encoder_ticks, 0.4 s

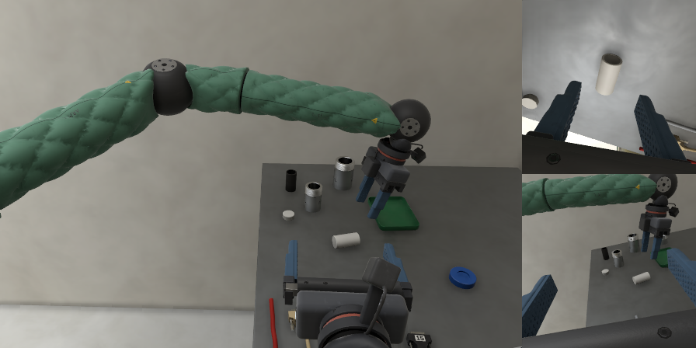R joints 49 66 -37 141 -121 29 28, 612 -144 294, 60 80 -7, 80 -60 2, 110. L joints 102 20 -105 66 -69 98 24, 921 89 111, -26 10 -96, -34 -94 0, 54. Torso joints 513. Camera 312 -429 658, 45 72 -52, 85 -53 0
2609,2797,1628,3656,674,2381,2368,110,3203,2272,848,2798,1262,3168,2323,54,513

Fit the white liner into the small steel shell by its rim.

2609,2797,1628,3656,674,2381,2368,110,3166,2256,837,2770,1263,3177,2320,54,513
